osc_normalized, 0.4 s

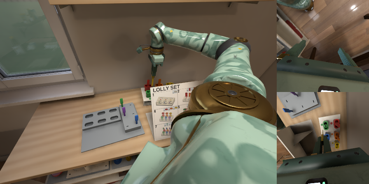R 349 -560 1061, 1 2 -100, 72 -69 -1, 7. L 323 430 799, 0 0 -100, 0 100 0, 110. Base. Head -54 43. Camera 103 -68 1415, 43 -60 -68, -81 -58 0

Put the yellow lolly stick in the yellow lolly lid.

[-0.154, -0.569, 0.016, 0.006, -0.005, -0.083, 1.00, 0.000, 0.000, 0.000, 0.000, 0.000, 0.000, -1.00, 0.000, 0.000, 0.000, 0.000, 0.000]
